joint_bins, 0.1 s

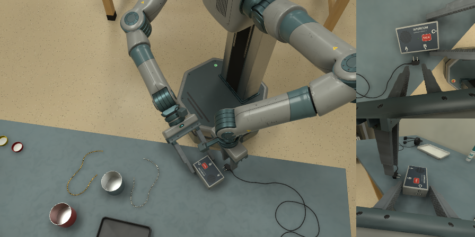R joints 73 -19 -92 64 -88 25 -20, 505 490 22, -4 88 -47, 100 5 -1, 76. L joints -21 116 0 118 99 -68 33, 423 543 44, -8 13 -99, 3 -99 -13, 35. Torso joints 633. Camera 751 792 1089, -22 -41 -88, -86 51 -2

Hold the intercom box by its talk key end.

128 127 128 127 128 128 128 151 128 128 128 128 129 127 128 70 128
